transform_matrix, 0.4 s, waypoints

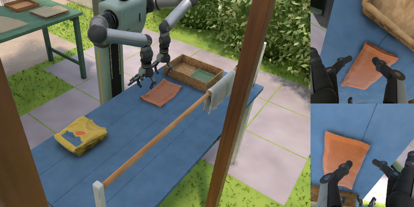R 429 -238 873, -4 4 -100, -91 -42 2, 49, tips 0 -34 145, 23 103 129, 0 33 147, -23 103 129. L 403 -21 859, 3 -7 -100, 90 43 0, 49, tips 0 34 145, 23 -103 129, 0 -33 147, -23 -103 129. Base. Camera 1360 -1441 1908, -46 65 -61, 80 60 3
right matrix: 0.422 -0.905 -0.041 0.429 -0.905 -0.424 0.041 -0.238 -0.054 0.020 -0.998 0.873; gripper: 0.049; thumb: 0.000 -0.034 0.145; index: 0.023 0.103 0.129; middle: 0.000 0.033 0.147; ring: -0.023 0.103 0.129
left matrix: -0.427 0.904 0.030 0.403 0.901 0.428 -0.070 -0.021 -0.076 -0.002 -0.997 0.859; gripper: 0.049; thumb: 0.000 0.034 0.145; index: 0.023 -0.103 0.129; middle: 0.000 -0.033 0.147; ring: -0.023 -0.103 0.129
base: 0.000 0.000 0.000

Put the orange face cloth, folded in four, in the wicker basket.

right matrix: 0.767 -0.637 -0.083 0.487 -0.638 -0.770 0.014 -0.214 -0.073 0.042 -0.996 0.903
left matrix: -0.768 0.637 0.062 0.410 0.633 0.771 -0.072 -0.053 -0.093 -0.016 -0.995 0.893; gripper: 0.050; thumb: 0.000 0.035 0.145
